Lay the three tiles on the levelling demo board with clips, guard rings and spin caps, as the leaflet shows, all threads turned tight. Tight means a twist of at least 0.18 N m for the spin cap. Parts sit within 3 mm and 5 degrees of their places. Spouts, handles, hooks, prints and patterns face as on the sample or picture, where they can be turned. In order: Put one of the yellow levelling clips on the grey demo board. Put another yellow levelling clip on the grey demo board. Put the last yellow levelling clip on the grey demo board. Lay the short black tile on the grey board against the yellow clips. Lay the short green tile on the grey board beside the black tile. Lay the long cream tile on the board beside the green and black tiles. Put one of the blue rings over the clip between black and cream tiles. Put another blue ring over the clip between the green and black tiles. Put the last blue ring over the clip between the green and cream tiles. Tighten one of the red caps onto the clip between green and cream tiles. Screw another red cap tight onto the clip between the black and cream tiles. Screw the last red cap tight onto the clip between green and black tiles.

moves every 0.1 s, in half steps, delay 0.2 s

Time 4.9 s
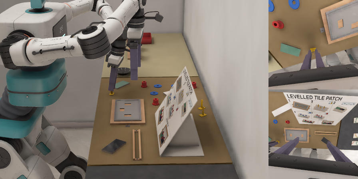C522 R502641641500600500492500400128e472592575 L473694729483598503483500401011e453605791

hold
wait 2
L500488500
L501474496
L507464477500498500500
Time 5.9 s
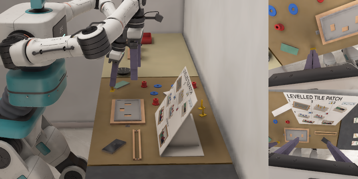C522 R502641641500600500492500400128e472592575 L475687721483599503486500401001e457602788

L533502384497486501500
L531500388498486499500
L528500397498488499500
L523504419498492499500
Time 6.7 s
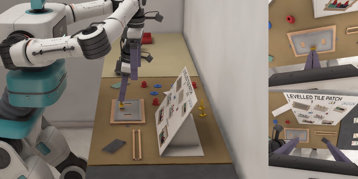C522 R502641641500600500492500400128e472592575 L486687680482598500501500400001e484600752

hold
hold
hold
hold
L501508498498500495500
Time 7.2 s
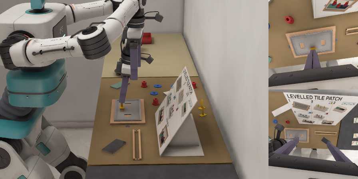C522 R502641641500600500492500400128e472592575 L487688680483598500502500400001e485601751

L501514498495498491500
L500514500494498493500
L500510500495500496500
L497508503
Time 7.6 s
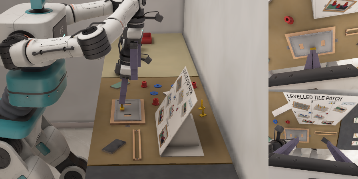C522 R502641641500600500492500400128e472592575 L487690680486599497502497400001e484601752

L496504505
L496504505503500503500
L500502500504500506500
L501504498506500507500
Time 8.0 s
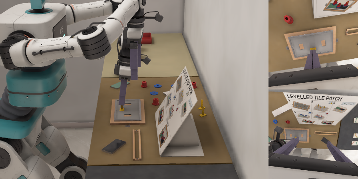C522 R502641641500600500492500400128e472592575 L486692681488599496502496400001e484602754

L501504496504500506500
hold
hold
hold
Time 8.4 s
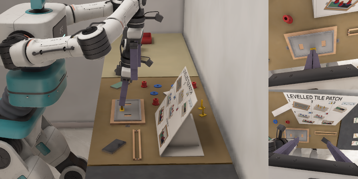C522 R502641641500600500492500400128e472592575 L487692680483599499502499400001e485603751

L500502500500500500514
hold
hold
hold
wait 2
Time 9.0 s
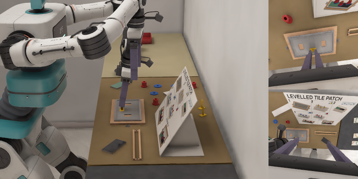C522 R502641641500600500492500400128e472592575 L487692680483599499502499400015e485603751

L502492501
L502482501e499480497
L510472502500492500503e497480501
L529466503501478503500
L553472508500460506500
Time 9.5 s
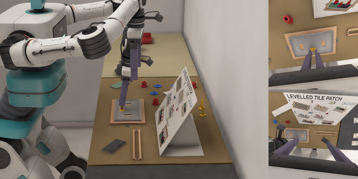C522 R502641641500600500492500400128e472592575 L487690680483599499502499400015e485601751

L574486510497444507500
L582498511497436507500
L586500512497434507500
L586500510496434505500
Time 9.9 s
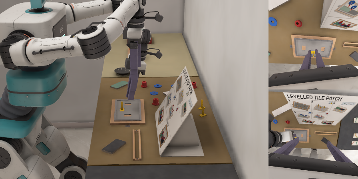C522 R502641641500600500492500400128e472592574 L497685681480598493530499405018e484600754

L584500509496432505500e499502502
L584498509494432504500
L586498512492434503500
L586500512492434503500
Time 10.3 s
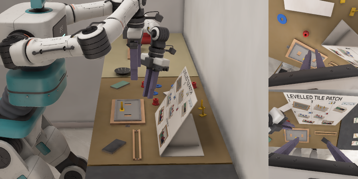C522 R502641641500600500492500400128e472592574 L516685684481596480573500432018e484603755

L586500512493434502500
L586498510494434500500
L584498509492434499500
L584498509492434499500
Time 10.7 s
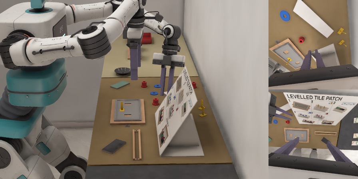C522 R502641641500600500492500400128e472592574 L535685686492594468597501476018e484605754

L586500510493434497500
L584500509493436495500
L582498511493436495500
L571500511493444495500e508494480
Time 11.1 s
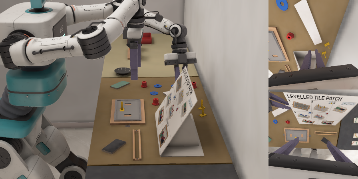C522 R502641641500600500492500400128e472592574 L554684689509592463597501526018e485606752

L553506508495460496500
L531510503497476497500
L512512503
L502508501501498498500
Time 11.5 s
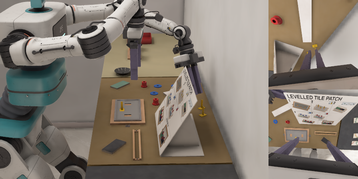C522 R502641641500600500492500400128e472591574 L569685691526590466579501562018e486606748

L500504500
hold
hold
hold
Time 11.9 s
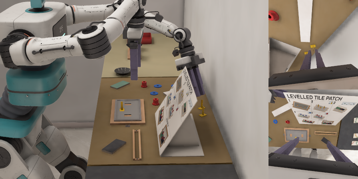C522 R502641641500600500492500400128e472592574 L571686691529590467576500566018e487607747

hold
L501508498
L504514495
L507522492500498500500
L510526491
L507524492
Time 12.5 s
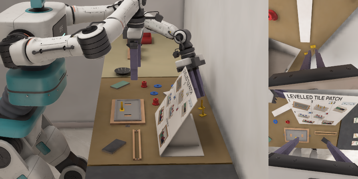C522 R502641641500600500492500400128e472592574 L571688690529590467576500565018e487608746

L507518494
L506512496
L504510495
L501506498
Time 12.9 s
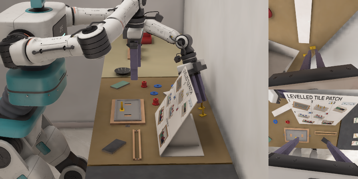C522 R502641641500600500492500400128e472592574 L573693689529590467575500566018e488612742

L500502500
hold
L500500500500500500482
hold
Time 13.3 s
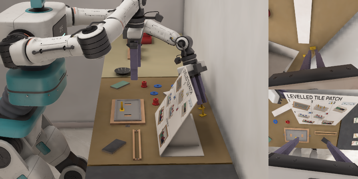C522 R502641641500600500492500400128e472592574 L573694688529590467575500566018e488613741

hold
hold
hold
hold
hold
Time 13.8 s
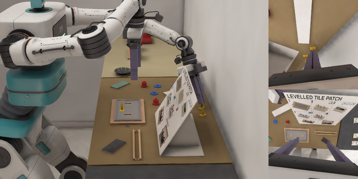C522 R502641641500600500492500400128e472592574 L573694688529590467575500566001e488613741

hold
L497490503
L491480507500502500500
L469472507500506500500
L443474503500510500500
L417482498500516500500
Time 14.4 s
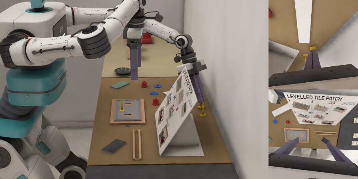C522 R502641641500600500492500400128e472592574 L572692689529590467575500566001e488611743

L398492492500522500500
L387496488501524503500e468466559
L386496485499526502500e470470550
L387498481499526502500
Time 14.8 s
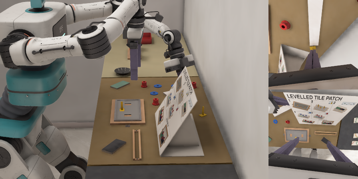C522 R502641641500600500492500400128e472592574 L555688689526590464582499557001e482604758

L387498475499526502500
L390498468501528503500
L393498460501530503500
L396498453499532502500
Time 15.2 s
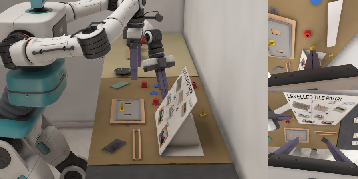C522 R502641641500600500492500400128e472592574 L530687685518590460592499540001e476598767

L401498446499532502500e508488486
L410496445499530502500
L421498450499526502500
L440502461499520502500
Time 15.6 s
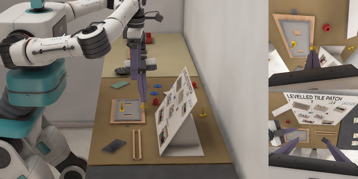C522 R502641641500600500492500400128e472592574 L510687676510590457598499521001e476596767

L460506476500514500500
L479508488
L493508495499502502500
L500506500
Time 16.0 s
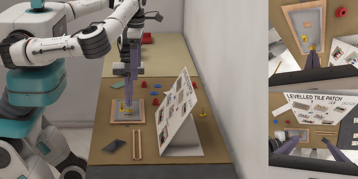C522 R502641641500600500492500400128e472592575 L494687666501590456600500503001e479595763

hold
hold
hold
hold
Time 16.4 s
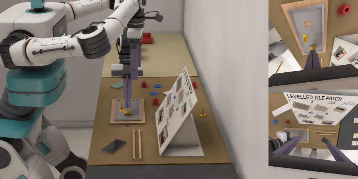C522 R502641641500600500492500400128e472592575 L493688666500590456600500502001e479596762

L500506500503500497500
L502514501507500494500
L501516498507500494500
L499512497506500496500
L497506497
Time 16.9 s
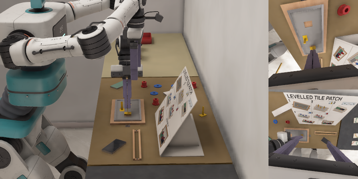C522 R502641641500600500492500400128e472592574 L493690666502591458600498502001e480596761

L495502496
L497502497497500503500
L500502500494500504500
L502504501492500503500
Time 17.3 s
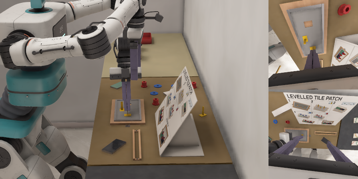C522 R502641641500600500492500400128e472592574 L493692665504592461600496502001e481595758

L501504503494500504500
hold
L502500501
hold
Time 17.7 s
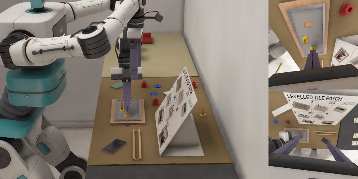C522 R502641641500600500492500400128e472592574 L493692666501590457600499502001e480598761

hold
L500500500500500500514
hold
hold
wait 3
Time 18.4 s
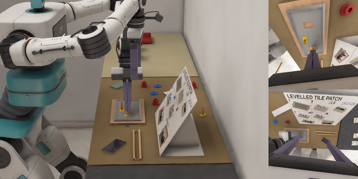C522 R502641641500600500492500400128e472592574 L493692666501590457600500502009e480598761

L500498500
L500490500
L502476501e495482502
L512456507496498500503
L526446517494494500500
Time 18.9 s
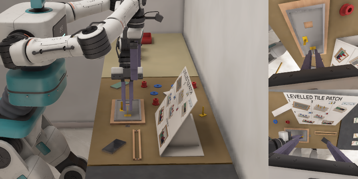C522 R502641641500600500492500400128e472592574 L493691666501590457600500502015e480598761

L554464536487486499500
L583490552483478500500
L598504558479474498500
L603506555480474496500
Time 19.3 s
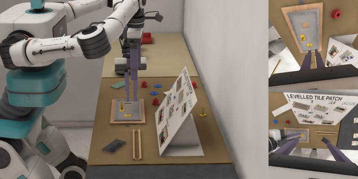C522 R502641641500600500492500400128e472592575 L498682668503588453600500505018e475596769

L607504546479474494500e482534525
L610504537480474492500e494530509
L615506526481474493500
L616506516481474493500
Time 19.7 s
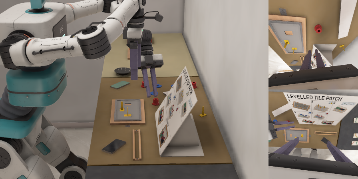C522 R502641641500600500492500400128e472592574 L522683681516579440596500526018e469604778

L616506507482474491500
L613506497483476489500
L604510481487480490500
L587516465491486494500
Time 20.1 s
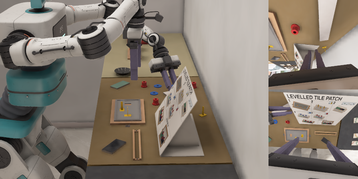C522 R502641641500600500492500400128e472592574 L547684685532569435590501544018e471613775

L560516457495492496500
L535512460
L518508471
L508504484
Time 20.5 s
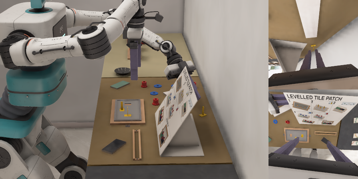C522 R502641641500600500492500400128e472592575 L565687681541562434585501553018e478622764

L503502493
hold
hold
hold
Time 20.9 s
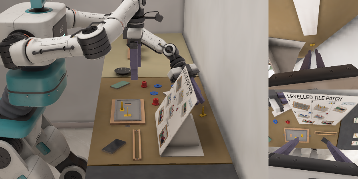C522 R502641641500600500492500400128e472592575 L569688676542562434584500554018e480623759

hold
L505508493500498500500
L510516487
L512522481
L514520480
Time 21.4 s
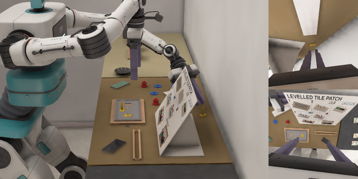C522 R502641641500600500492500400128e472592574 L570689675543562434584500555018e481623759

L512514481
L507512488
hold
hold
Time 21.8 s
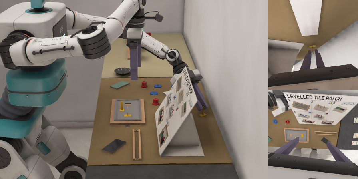C522 R502641641500600500492500400128e472592574 L572693671543562434584500555018e482627753

L500498500500498500482
hold
hold
hold
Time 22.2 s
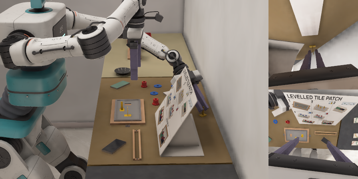C522 R502641641500600500492500400128e472592574 L572694670543562434583500555018e483627752

hold
hold
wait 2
L500490500
L497478501500502500500
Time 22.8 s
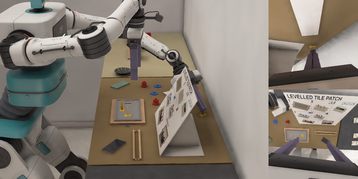C522 R502641641500600500492500400128e472592574 L572694670543562434583500555001e483627752

L484464509500506500500
L463460518500512500500
L434472530500522500500
L407490539500530500500e461496571
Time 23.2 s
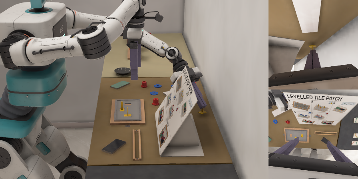C522 R502641641500600500492500400128e472592574 L571689671542562434584500554001e482624755

L396500541500532500500
L391500537499530502500
L388502533499526502500
L386502528497522501500
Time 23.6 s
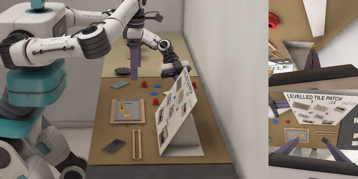C522 R502641641500600500492500400128e472592574 L553686679529562427593499537001e474622769

L385502524499520502500
L386500522500520500500
L384502521500520500500e444486545
L387502520499518502500
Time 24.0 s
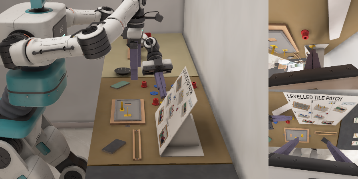C522 R502641641500600500492500400128e472592574 L529686686517562423598500521001e462622783

L396500519499516502500
L405502518499516502500
L426504514499512502500
L451506509499508502500
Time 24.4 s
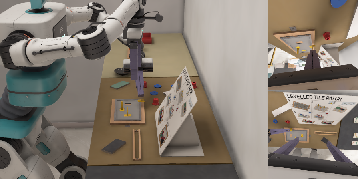C522 R502641641500600500492500400128e472592575 L505686690507562422600499509001e449619792

L477510504
L491510501
L498506499500502500500
hold
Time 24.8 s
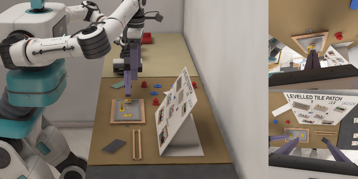C522 R502641641500600500492500400128e472592575 L493687692502561421600500503001e442618796

hold
hold
hold
L502508501505500498500
L502514501509500495500
